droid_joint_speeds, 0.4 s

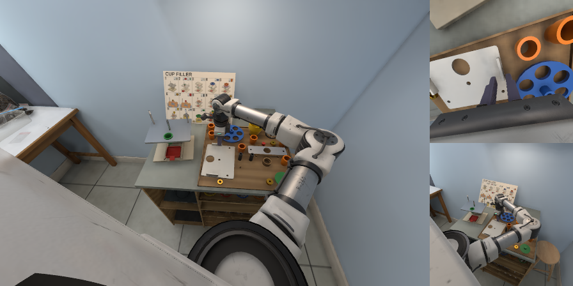R joints 25 92 -94 98 -88 86 -33, 715 219 854, 0 1 -100, 96 30 0, 20. Torso joints 610. Base. Camera 242 33 1400, 61 28 -74, 41 -91 0

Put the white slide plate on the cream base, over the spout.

[-0.01, -0.03, -0.06, -0.02, -0.05, -0.03, 0.00, 0.82, 0.000, 0.000, 0.000, 0.000]
